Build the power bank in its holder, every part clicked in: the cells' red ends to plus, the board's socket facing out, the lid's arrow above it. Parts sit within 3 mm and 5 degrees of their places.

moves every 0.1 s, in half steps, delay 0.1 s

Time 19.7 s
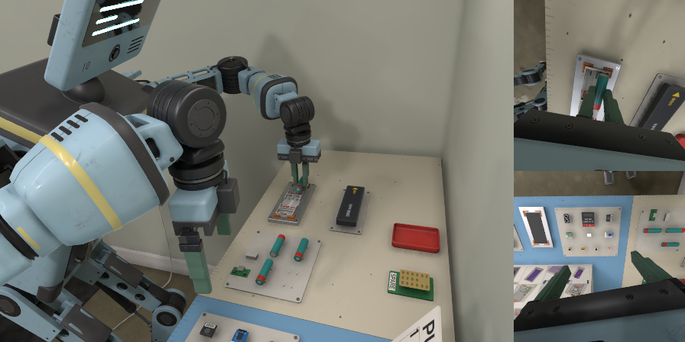C528 R475591356500600500515500599110e416557311 L517642488499600501593501464017e474573550

L500524498e500508500
L500528500e502510498
L500524500
L500524500500500500500
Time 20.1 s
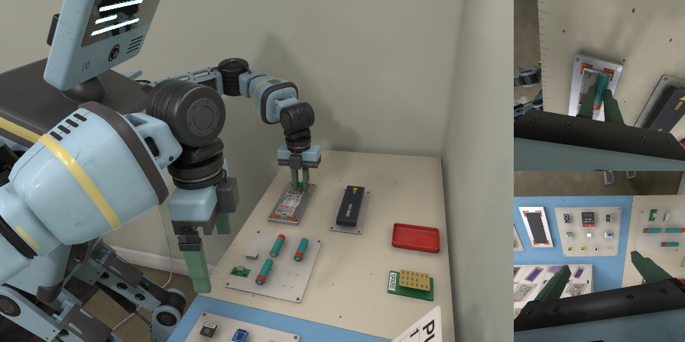C528 R475591356500600500515500599110e416557311 L517646487500600501593501464017e475574549

L500526500
L500524500
L500514502
L500504502
L500502500
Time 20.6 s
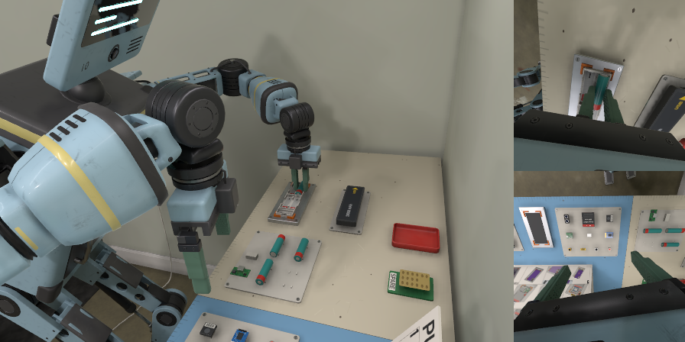C528 R475591356500600500515500599110e416558311 L517646488500600500593500464017e475575549

L500502500
hold
hold
L500502500500500500511
hold
